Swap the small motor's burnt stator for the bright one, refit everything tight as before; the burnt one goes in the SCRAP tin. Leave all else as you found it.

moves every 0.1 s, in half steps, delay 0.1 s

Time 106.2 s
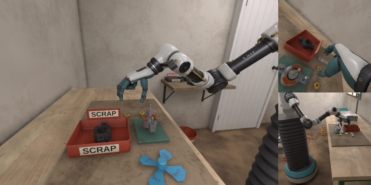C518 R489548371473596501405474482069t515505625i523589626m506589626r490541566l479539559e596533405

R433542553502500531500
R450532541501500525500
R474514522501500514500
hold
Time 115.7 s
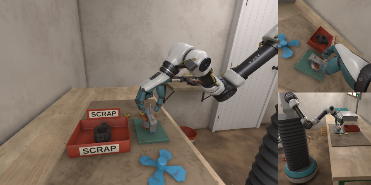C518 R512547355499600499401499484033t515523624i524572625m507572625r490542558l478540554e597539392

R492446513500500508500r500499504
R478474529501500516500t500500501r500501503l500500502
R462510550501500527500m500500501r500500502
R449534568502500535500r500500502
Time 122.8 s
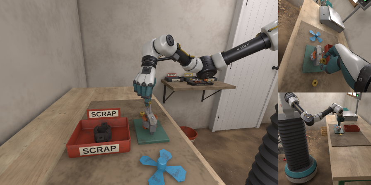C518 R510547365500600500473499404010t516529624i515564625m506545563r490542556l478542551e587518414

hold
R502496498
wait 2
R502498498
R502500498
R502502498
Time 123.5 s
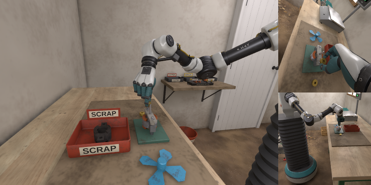C518 R510548364500600500473500404010t516529624i515564625m506545563r490542556l478542551e587519414

R504506501
R504508501t500513496r500501499
R502510498
R502508498
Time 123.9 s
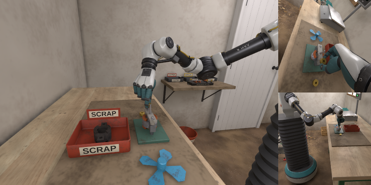C518 R510550365500600500473500404010t515529624i515564625m506545563r490543556l478542551e587519414

hold
R502496498
hold
hold
hold
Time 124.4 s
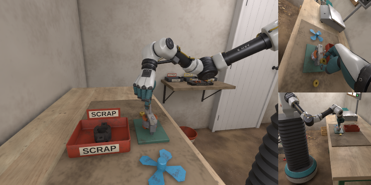C518 R510550364500600500473500404010t515529624i515564625m506545563r490543556l478542551e587519414

hold
hold
R502496500500538500500
R502496500500576500500
R502496498500596500500
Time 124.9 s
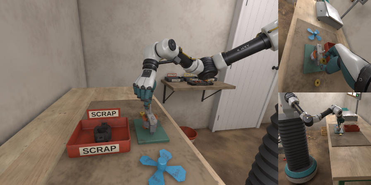C518 R510550365500600500450500413010t515529624i516564625m506545563r490543556l478542551e591520418

R502498498500596500500
R502498498500598500500
R500498498502604500500
R502498498502600500500
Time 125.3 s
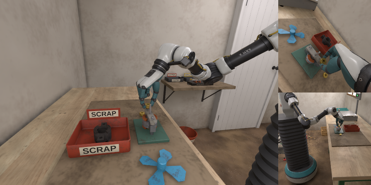C518 R510550365500600499406500465010t514529624i516564625m506545563r490543556l478542551e597531412

R502494498502566500500
R502492498
hold
R502492500
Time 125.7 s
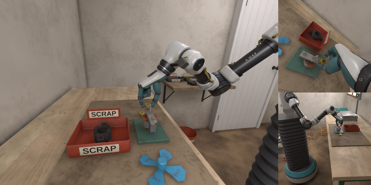C518 R510550364500600500400500493010t514529624i515564625m506545563r490543556l478542551e598537401

hold
hold
R502494498t502509498i501491498
R500496498t500503499i500497499
R500498498500490502500t500499500i500501500
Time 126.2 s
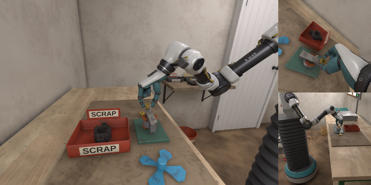C518 R510550364500600500400500493011t514528624i515565625m506545563r490543556l478542551e598537401

R502496498500482500500t500497500i500504500
R502496500500486500500i500503500
Ri500502500
Rt500499500i500501500m500499504r500499504l500499502
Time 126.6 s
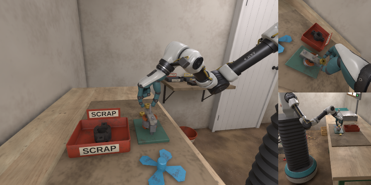C518 R510550365500600500401500484015t514526624i515568625m506545563r490543556l478542551e598535404

Rt501499500i500501500m500498507r500499503l501498505
Rt501498500i500501500m500498507r500498506l500499504
R504498491m500500506r500499504
R506498477i500501500m500501504l500500502
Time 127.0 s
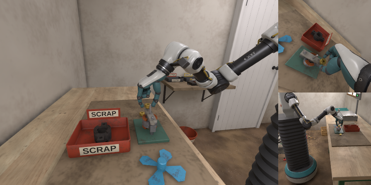C518 R510550364500600500401500484016t515524624i515569625m506542571r490541562l478540556e598536404

R513498472m500500502r500500502
R524496480m500501502r500500502
R524496502r500500502l500500502
R510496524r500500502
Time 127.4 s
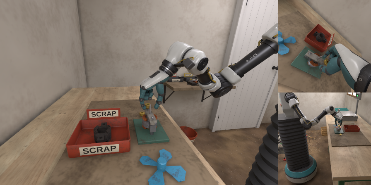C518 R513550361500600500401500485018t515524624i515570625m506544574r490541564l478540558e599538401

R497496538r500500502
R495498546l501500501
R485498538i499495500
R465498516t500500501i499494500l501499501
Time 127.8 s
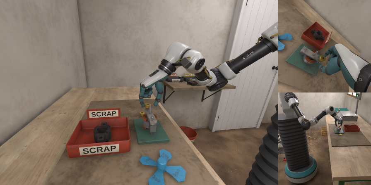C518 R511550369500600500401500484018t515524624i515571625m506544574r490541566l479540559e599532412

R461494489i499498500
R482496466
R502498456
R509496451i501500500
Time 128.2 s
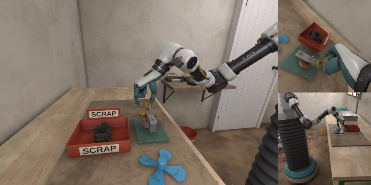C518 R507550365500600500401500484022t509520625i514569625m506544574r490541566l479539560e596535402

R520496461t507505500
R538498481t507508499
R541500508500500500500t503504499
R523498531t500500499
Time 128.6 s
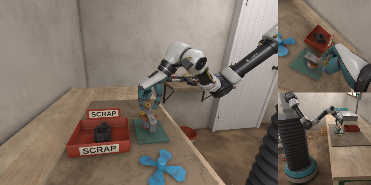C518 R513550360500600500401500484016t516525624i516569626m506544574r490541566l479539560e599538401

R502496543t499499500
R495496546i499500500
R485498536i499495499
R465496514i499494499
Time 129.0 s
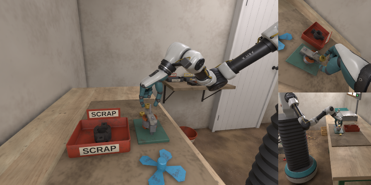C518 R511550369500600500401500484018t516524624i515571626m506544574r490541566l479539560e599532413

R462496487i500498499
R480496466
R502498456i500501500
R509496453
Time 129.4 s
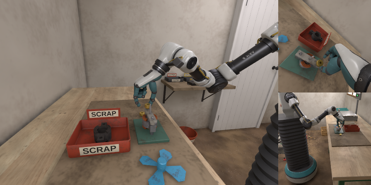C518 R507550365500600500401500484022t509519624i515569625m506544574r490541566l479539560e596535402

R520496459t507505500
R538498481t507508500
R541500508t502504500
R523498531t500501500
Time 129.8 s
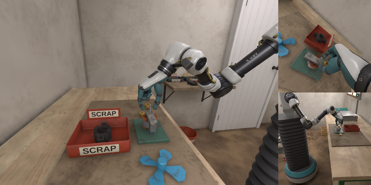C518 R513550360500600500401500484017t516525625i515570625m506544574r490541566l479539560e599538401

R502496541t499499500
R495496546t499499500
R485498536i500495500
R465496516i500494500
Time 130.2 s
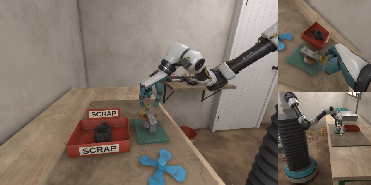C518 R511550369500600500401500484018t516524625i515571625m506544574r490541566l479539560e599532413

R461496489i500498500
R482496466
R503498454i500501500
R509496451
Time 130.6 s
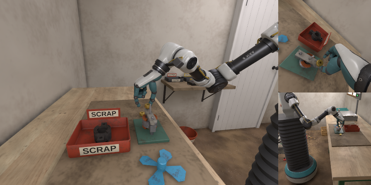C518 R507550365500600500401500484022t509520625i515569626m506544574r490541566l479539560e596535402

R520496461t507505500
R538498481t507508499
R541498508t502504500
R523498531t499500500
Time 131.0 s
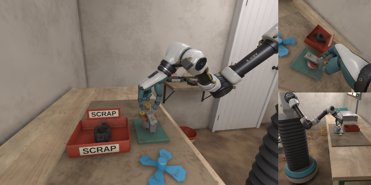C518 R513550360500600500401500484017t517525624i515570626m506544574r490541566l479539560e599538401

R502496543
R495496546
R485498536i499495499
R465498514i500494499
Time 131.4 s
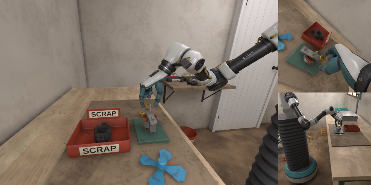C518 R511550369500600500401500484018t515524624i515571626m506544574r490541566l479539560e599532413

R462496487i500498500
R482496466
R502496456
R509496453
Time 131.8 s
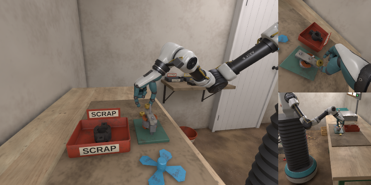C518 R507550365500600500401500484022t509520624i515570626m506544574r490541566l479539560e596535402

R520496461t507505500
R538498481t507508500
R541498508t502504500
R523498531t499500500
